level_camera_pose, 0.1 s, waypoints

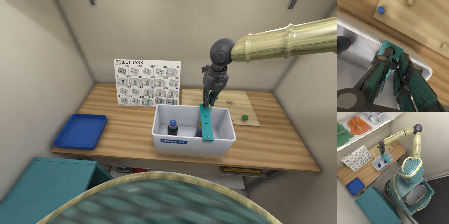R 188 454 465, 1 100 1, 99 -1 11, 13. Base. Camera 702, 0 75 66, 100 0 0
R547614366501600501599499511013 B500500500

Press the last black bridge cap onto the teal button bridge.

R546613358501600500600499507007
